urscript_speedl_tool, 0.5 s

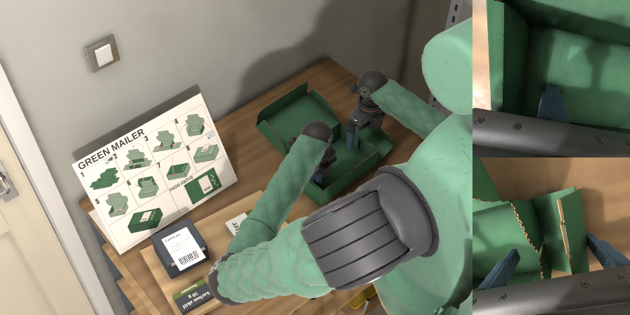R 298 1464 1336, -5 100 -5, 78 7 63, 110. L 144 1500 1197, 4 100 4, 79 -5 62, 0. Base. Camera 1515, -5 75 66, 100 7 0

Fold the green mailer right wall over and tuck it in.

speedl(in_tool([-0.001, 0.029, -0.005, -0.02, 0.00, 0.00]), a=5) # right
rq_move(0) # right
speedl(in_tool([0.000, -0.001, 0.000, 0.00, 0.00, 0.00]), a=5) # left
rq_move(254) # left
set_base([0.000, 0.000, 0.000])
